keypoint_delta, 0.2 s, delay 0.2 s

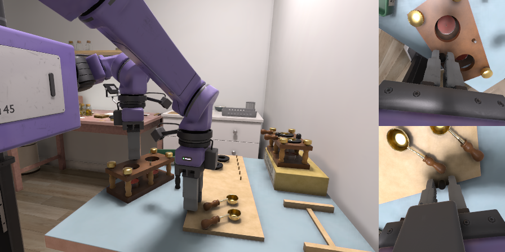R 13 238 396, 0 100 0, -29 0 -96, 24. L -141 181 518, 0 100 0, 26 0 -97, 12. Base. Camera 263, 0 20 98, 100 -2 0

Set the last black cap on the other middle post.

R501501500494500477508500523 L501488500502500488495500513 B500500500
